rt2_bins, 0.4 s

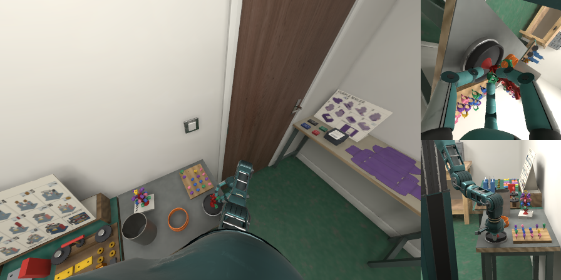R 419 85 70, -59 51 -63, -44 45 78, 26, tips 0 -25 152, 17 10 153, -17 10 153. Base. Head 20 47. Camera 105 27 880, 64 23 -73, 34 -94 0

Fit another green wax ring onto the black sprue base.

0 130 126 130 128 128 128 204 128 128 128 130 129 128 126 129 128 128 128 128 128 128
